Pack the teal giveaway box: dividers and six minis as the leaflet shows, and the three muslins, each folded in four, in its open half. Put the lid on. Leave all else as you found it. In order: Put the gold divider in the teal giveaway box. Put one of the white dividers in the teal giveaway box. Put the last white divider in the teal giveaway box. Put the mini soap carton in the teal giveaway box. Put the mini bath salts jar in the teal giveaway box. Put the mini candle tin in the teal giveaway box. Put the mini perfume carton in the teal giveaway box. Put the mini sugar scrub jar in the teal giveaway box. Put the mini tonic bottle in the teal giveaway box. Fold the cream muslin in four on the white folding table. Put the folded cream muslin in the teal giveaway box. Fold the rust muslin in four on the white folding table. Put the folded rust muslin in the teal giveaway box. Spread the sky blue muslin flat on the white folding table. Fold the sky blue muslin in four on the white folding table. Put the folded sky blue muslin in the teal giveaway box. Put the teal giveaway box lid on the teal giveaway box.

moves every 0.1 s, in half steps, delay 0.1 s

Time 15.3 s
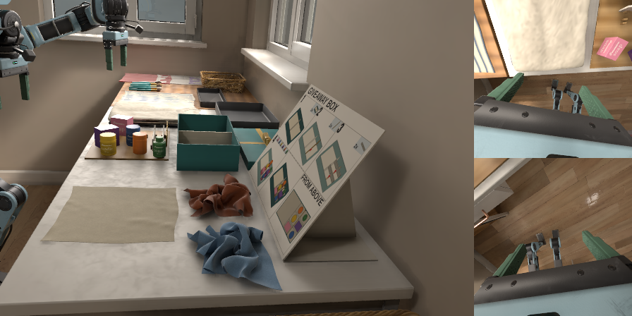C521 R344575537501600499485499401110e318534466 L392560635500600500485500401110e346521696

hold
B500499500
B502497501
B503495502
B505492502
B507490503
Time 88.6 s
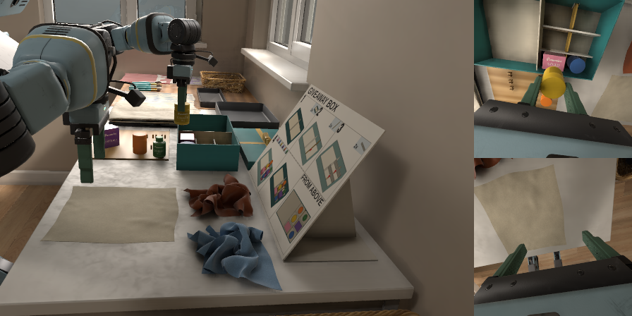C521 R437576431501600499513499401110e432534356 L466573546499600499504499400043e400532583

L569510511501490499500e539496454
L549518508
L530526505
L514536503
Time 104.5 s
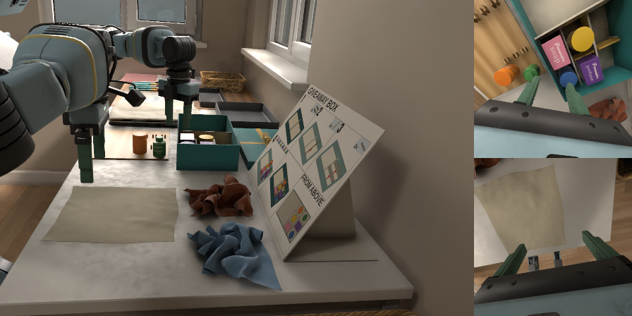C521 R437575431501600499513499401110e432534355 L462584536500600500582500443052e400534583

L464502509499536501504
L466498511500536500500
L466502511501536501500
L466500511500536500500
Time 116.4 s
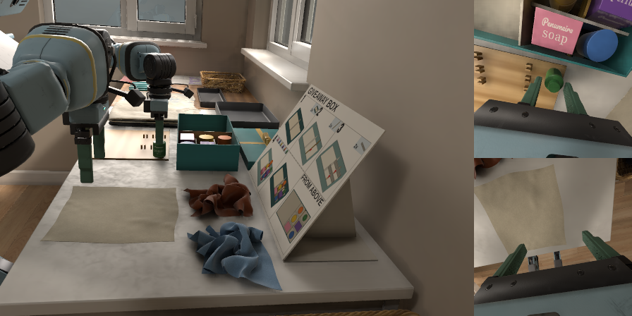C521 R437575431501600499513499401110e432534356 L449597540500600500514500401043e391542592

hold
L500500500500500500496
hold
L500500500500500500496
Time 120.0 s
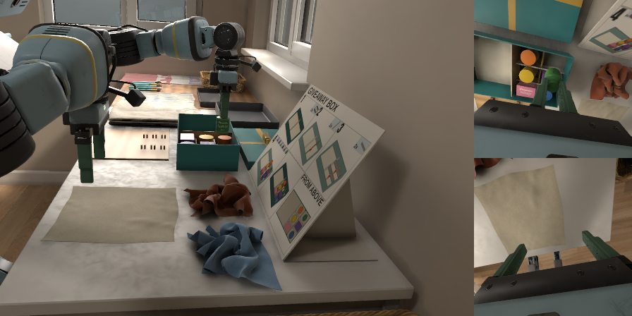C521 R437575431501600499513499401110e432534356 L496573531499600500511500401021e422532551

L514534500
L507538499
L503538500
L500534500e496510513
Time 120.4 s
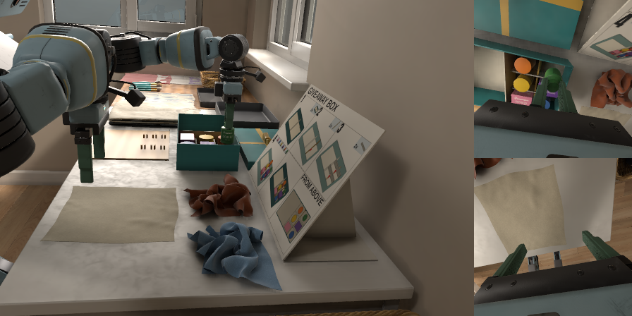C521 R437575431501600499513499401110e432534356 L499580531500600500511500401021e424536546

L500526500
L500516500
L500508500
hold
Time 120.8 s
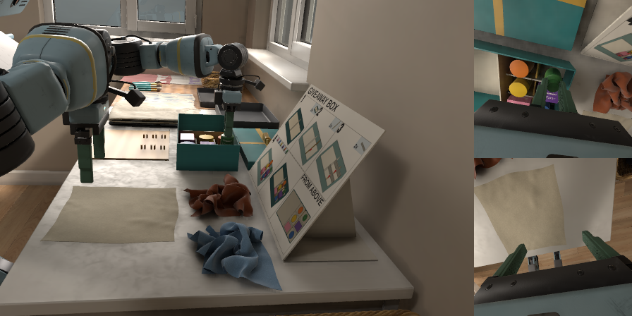C521 R437575431501600499513499401110e432534356 L499586531500600500511500401021e424538547

hold
L499506501
L499512501
L499518501
L500520500
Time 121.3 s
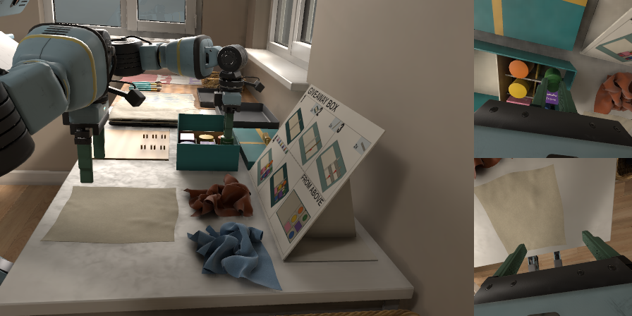C521 R437575431501600499513499401110e432534356 L499587531500600500511500401021e424539548

L500522500
L500524500
L500524500
L500524500
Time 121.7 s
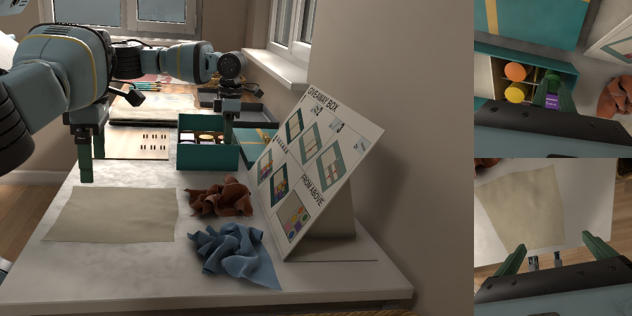C521 R437575431501600499513499401110e432534356 L499592531500600500511500401021e424541549

L500522500
L500518500
L500512500
L500506500
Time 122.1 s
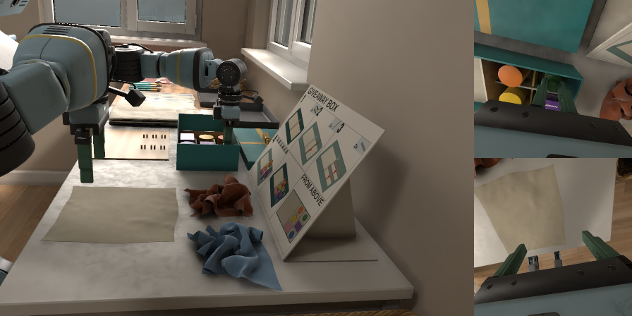C521 R437575431501600499513499401110e432534356 L499596531500600500511500401021e424543550

hold
hold
L500502500500500500511
hold
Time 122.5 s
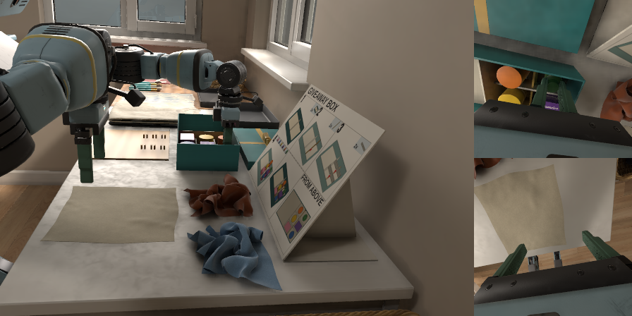C521 R437575431501600499513499401110e432534356 L499597531500600500511500401021e424544550

hold
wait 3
L500490500
L500478500
L499460499
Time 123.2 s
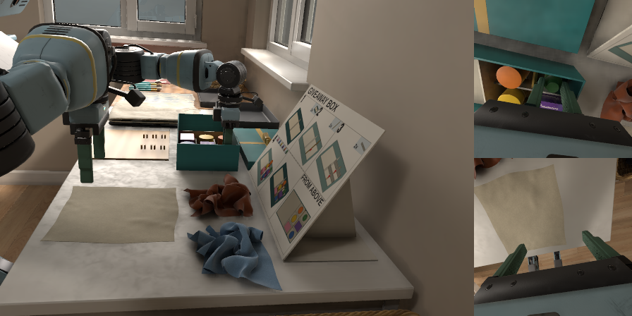C521 R437575431501600499513499401110e432534356 L499597531500600500511500401032e424544550

L494448497
L482440495e491464517
L468440492500502500503e482462534
L452448491500508500500e476468550
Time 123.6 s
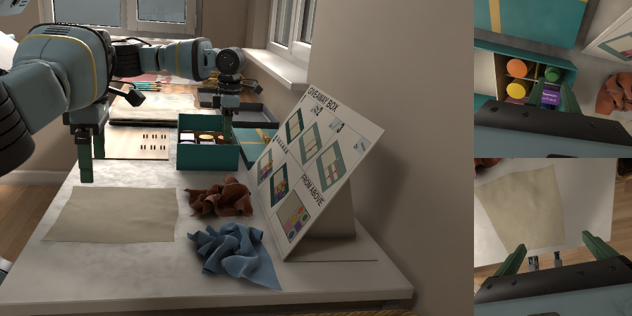C521 R437576431501600499513499401110e432534356 L497587530500600500511500401032e423538551

L444458488500516500507e469474555
L442474486499524501500
L447484485499530501504
L459492489499524501500
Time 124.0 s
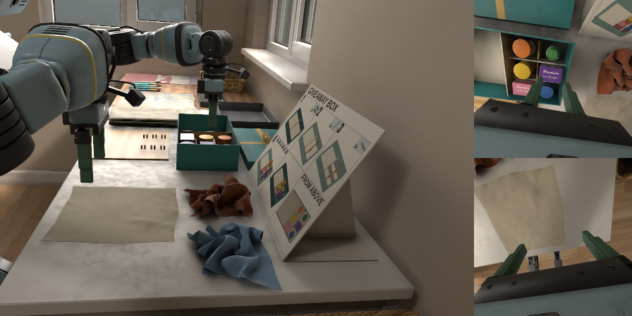C521 R437575431501600499513499401110e432534356 L486577528501600500500500400039e417533562

L473494492499516501500
L487498496
hold
hold
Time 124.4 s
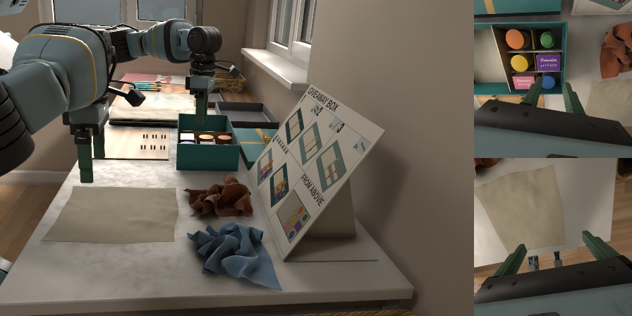C521 R437575431501600499513499401110e432534355 L480576526500600500487500401040e414532566

hold
hold
B500498500
B500492500
B500483500
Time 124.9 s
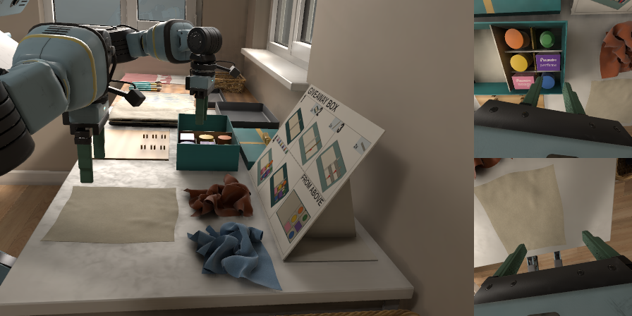C521 R437575430501600499513499401110e432534355 L480576526500600499487499401040e414533566

B500476500
B500472500
B500472500
B500474500
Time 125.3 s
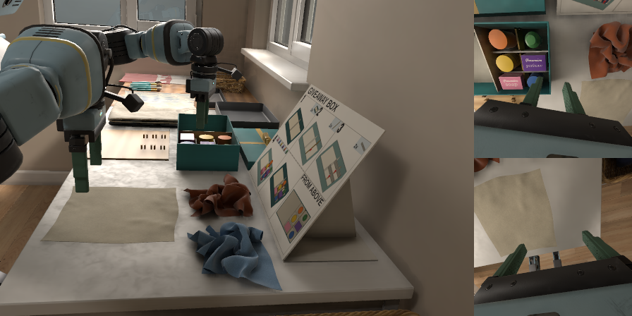C521 R438575420501600499513499401110e433534346 L481576515500600500487500401040e415533557

B500481500
B500489500
hold
hold
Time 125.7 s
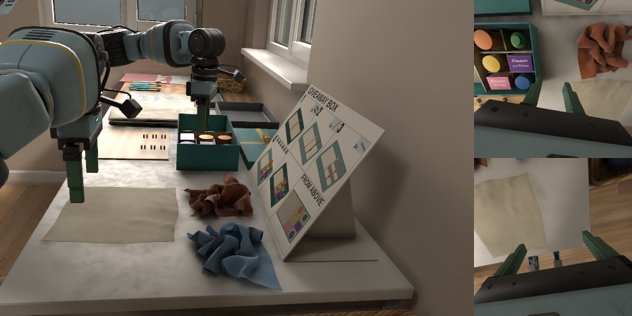C521 R439576412501600500513499401110e434534338 L482576508500600500487500401040e416533548

L500500503
hold
hold
hold
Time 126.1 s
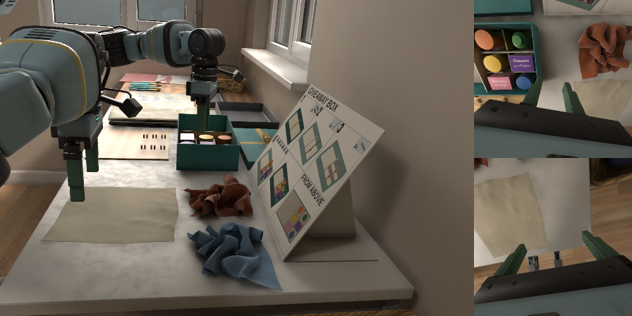C521 R439575413501600499513499401110e434534338 L482576509500600500487500401040e416533549

hold
R499502501500496500500 L492500497500504500500
R494502503500488500492 L482502493500510500500
R490504504500478500500 L468504487500516500500
R487506507500472500486 L455506482500522500500
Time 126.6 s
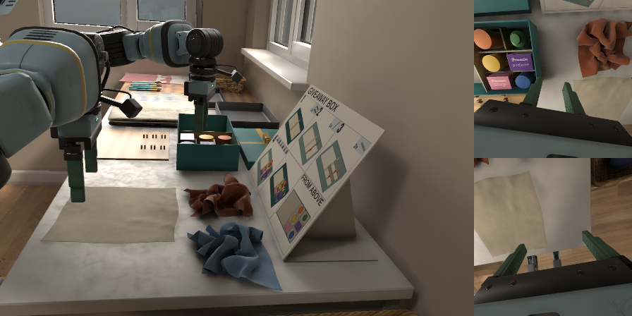C521 R439576413501600499517499401109e434534338 L480576508500600500484500401040e416533550

R486508508500468500500 L448504478500528500500
R484508507500464500493 L445504478500530500500
R484508507500462500500 L444506476500530500500
R484510507500464500493 L444506476499528501500e487496515
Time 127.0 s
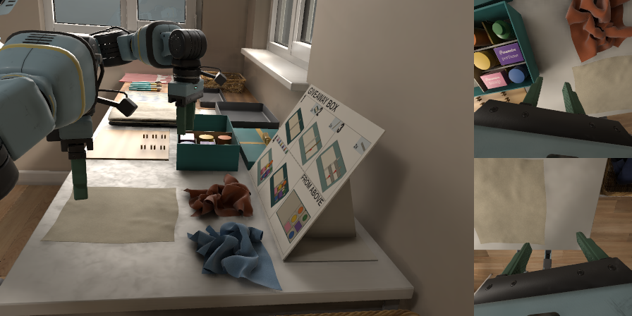C521 R436577415501600499540499408088e436535339 L470577503500600500465500406040e412534555

R486510508500464500500e506504506 L444506476499528501500
R484508507500464500494 L443506475501530501500
R484506507500464500500 L443502475500530500500
R483510508501464501493 L444508476499530501500
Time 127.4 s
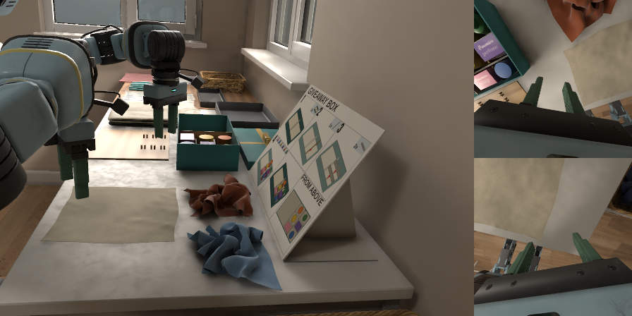C521 R433579416501600500563499422075e437536341 L458578498501600500446500416040e409533558

R484508510501464501500 L445506478499530501500
R486508508500464500493 L444506476501528501500
R484508507500464500500 L444504476500528500500
R484510507500464500493 L444506476500530500500
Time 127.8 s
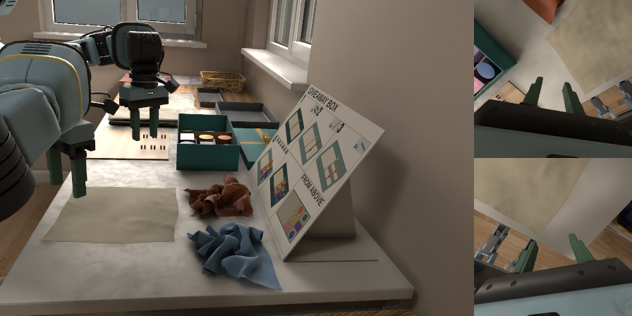C521 R429581418500600500582500442061e438539343 L446580493500600500429500430040e408534560

R484510507500464500500 L444506476499530501500
R484508507500464500493e504500507 L444506476500530503500
R483508508500464500500 L444506476501530501500
R484508510500464500493 L444506476500528500500
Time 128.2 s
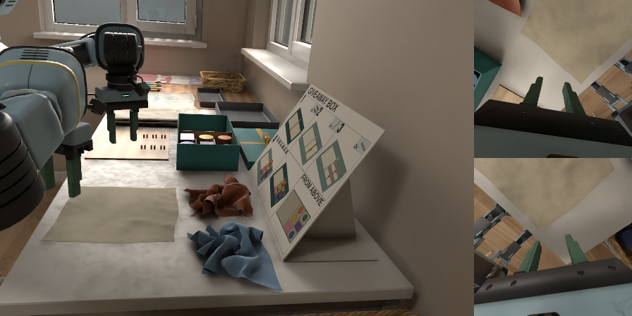C521 R426583419500600500593500463047e439540345 L435581488500600500417500445040e408534561

R486512508500464500500 L445510478500528500500
R486516508501466501500 L447514479500528500500
R483522508501470501500 L451526481499526501500e507506493
R483530508500474500500 L455538482499524501500
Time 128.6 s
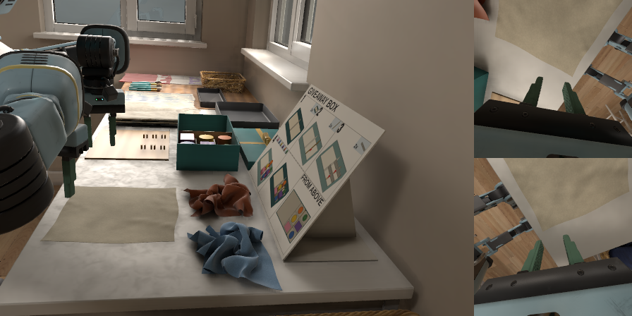C521 R423585421500600500599500489040e441542347 L423583483501600500407501464040e409535559

R486536508500478500500 L459544486500522500500
R489536508501482499500 L465544487500520500500
R490528507501486499500 L473534490501514501500
R493518504500492500500 L483522494500508500500
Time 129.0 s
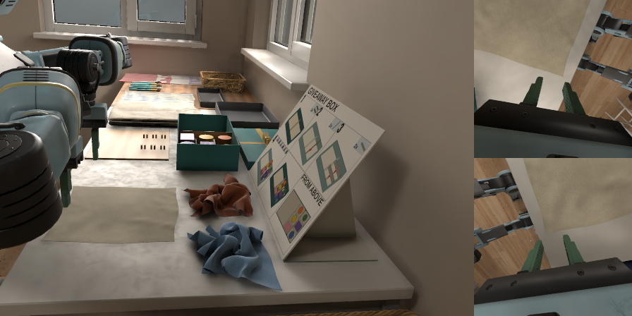C521 R419593423500600500600500509040e442547350 L413592479500600500402500483040e412538557

R496508501500496500500 L493510498500504500500
L497504500
hold
hold
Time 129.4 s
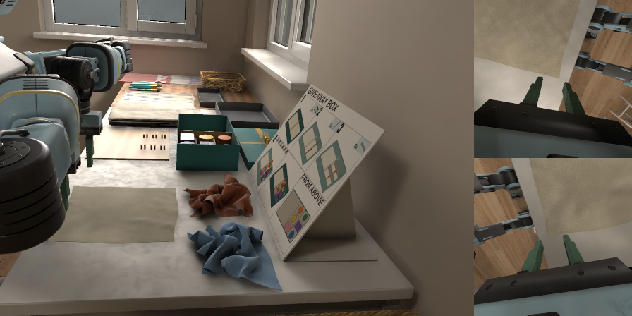C521 R418595424500600500599500514040e442549351 L411595479500600500401500487040e413540556

hold
R503504500 L501504501
R503512500 L501512501
R503522500 L503522500
R503530500500500500497 L503530500500500500497
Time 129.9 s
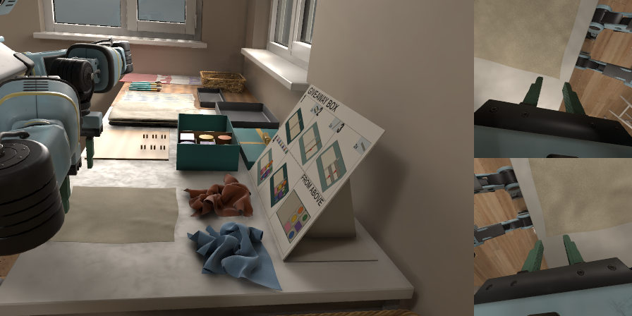C521 R419596423500600500599500514040e442550351 L411596479500600500401500487040e413541556

R504538499 L503536500
R504540499e497518494 L504540501499500501497
R504538499 L506538500
R504534501 L504534501e500514497
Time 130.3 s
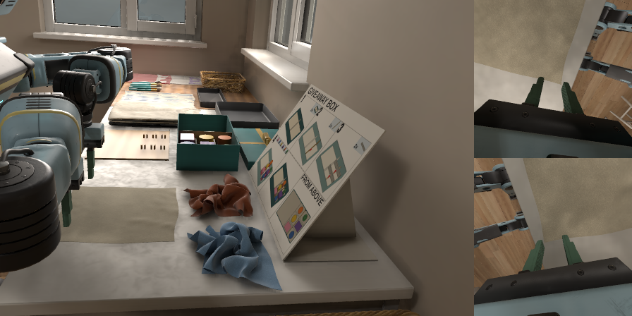C521 R419602423500600500599500514037e442554350 L412602479500600500401500487036e413546556

R503524500 L503526500
R501516501 L503516500
L500506500
R500502500
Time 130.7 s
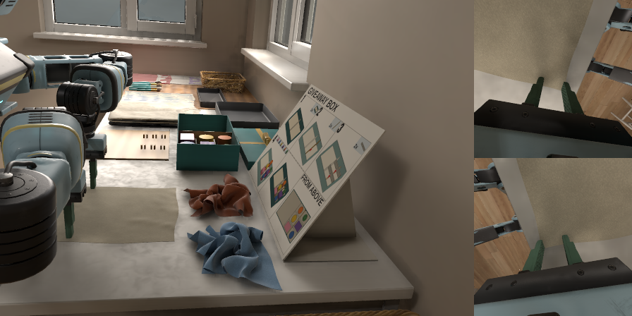C521 R420609423500600500599500514037e441557350 L413609479499600500401499487036e413549556

hold
L500500500
hold
R500502500 L500504500
R500506500 L500506500
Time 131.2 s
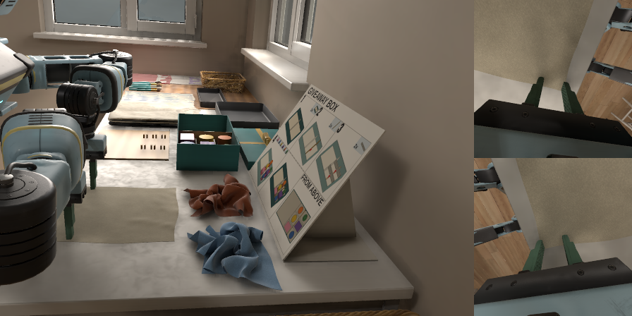C521 R420609423500600500599500514037e441557349 L413609479499600500401499487036e413549557

R500506500 L500506500
R500506500499500501497 L500508500500500500500
hold
hold
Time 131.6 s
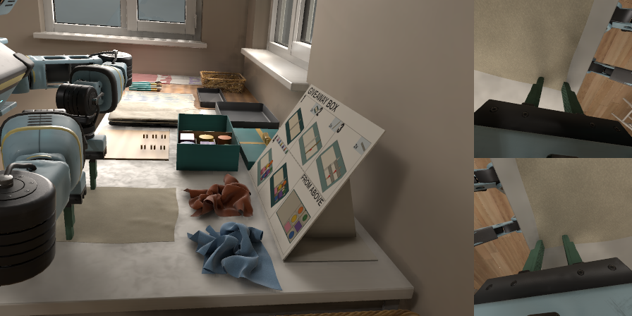C521 R420610423501600500599499514035e441558350 L413610479500600500401500487036e413549557

hold
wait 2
R500506500501500501494 L500506500500500500494
R500504500 L500504500
R500504500499500501494 L500504500500500500494
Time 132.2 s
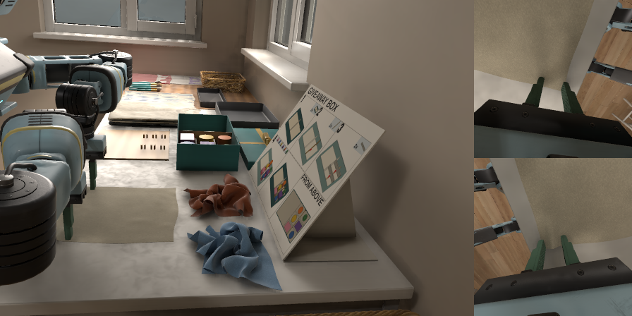C521 R420610423501600500599499514028e441558350 L413610479500600500401500487030e413549556

R499504499499500501494 L500504500500500500494
R499504499499500501494
R499504499501500501494 L500504500499500501494
R500504500501500501494
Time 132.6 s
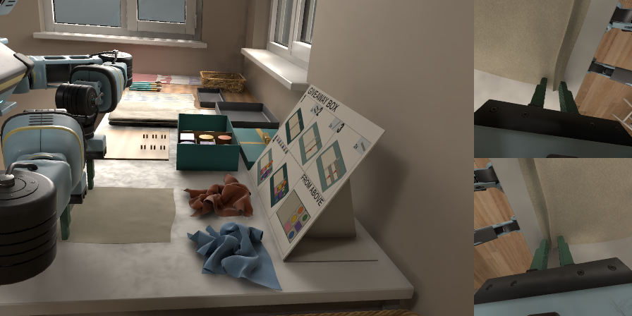C521 R420610423500600500599500514016e442557350 L413610479501600500401500487018e413549556

R499504501499500501494 L499504501501500501494
R499504501499500501495
R499504499500500500497 L500504500500500500496
R499504499500500500497
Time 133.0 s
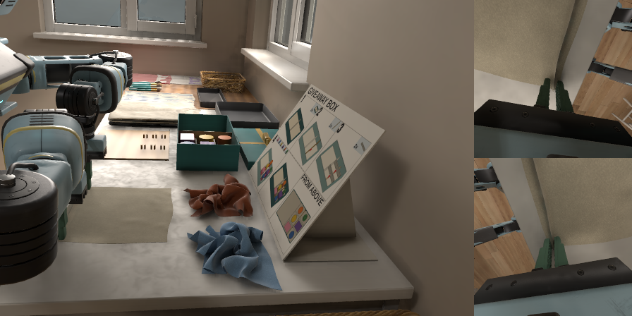C521 R420610423500600500599500514005e442558350 L413610479500600500401500487007e413549556

L499504501500500500497
R500504500500500503497
L500504500501500501497
R500504500500500500500
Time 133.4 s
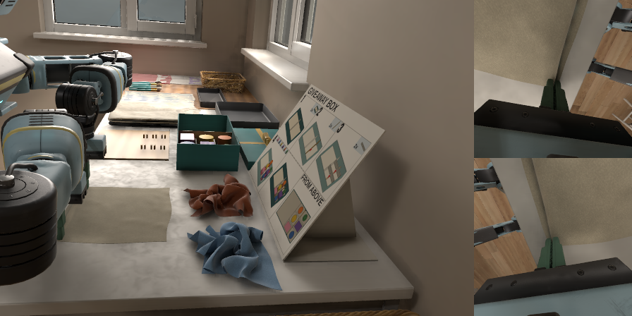C521 R420610423500600500599500514002e441558350 L413610479501600500401500487001e413549557

R500504500500500500504
L499504501500500500504
hold
R500498500 L500498500499500501500
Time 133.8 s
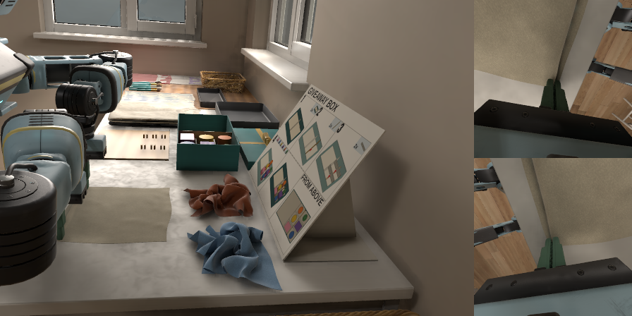C521 R420610423500600500599500514002e441558350 L413610479500600500401500487002e413549556

R503492500 L503492500500500503500
R506478500500500503500 L506480500500500503500
R508468500499500504500 L506468500499500504500
R511464500499500504500 L511462500499500504500
